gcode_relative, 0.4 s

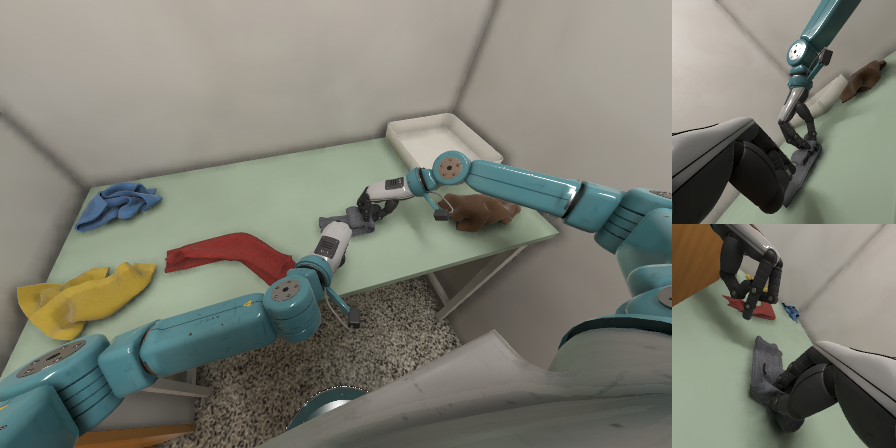R 494 -259 826, 13 20 -97, 53 82 24, 5, tips 14 34 125, 22 53 126, 4 56 126. L 422 -154 861, 41 -36 -84, -63 55 -54, 0, tips 21 -44 80, 17 -47 124, 6 -44 75. Base. Head -22 52. Camera 157 -28 1306, 57 -23 -79, -38 -93 0

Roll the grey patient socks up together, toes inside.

T1 G91 G1 X0.0 Y4.4 Z16.3 A-7.1 B4.2 C2.2 S0.0
T2 G91 G1 X-0.2 Y3.9 Z0.2 A0.0 B0.0 C1.5 S0.0
